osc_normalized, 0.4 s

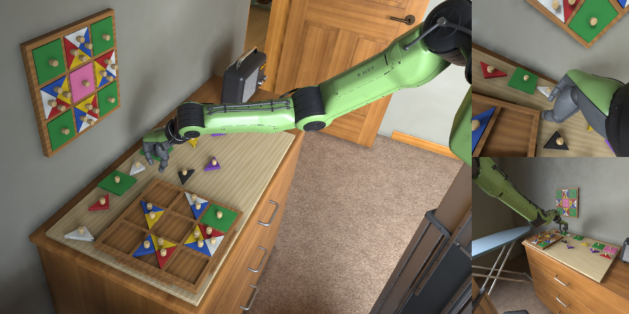R 527 -540 77, 0 -2 -100, 47 -88 2, 13, tips 15 27 125, 15 66 126, 6 44 74, -10 40 66. Base. Camera 749 312 802, -38 -69 -61, -91 40 11

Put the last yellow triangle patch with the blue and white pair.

[-0.006, -0.010, -0.001, 0.000, 0.000, 0.000, 0.73, 0.000, 0.000, 0.000, 0.000, 0.000, 0.000, 0.000, 0.000, 0.000, 0.000, 0.000, 0.000, 0.068, -0.002, -0.100]
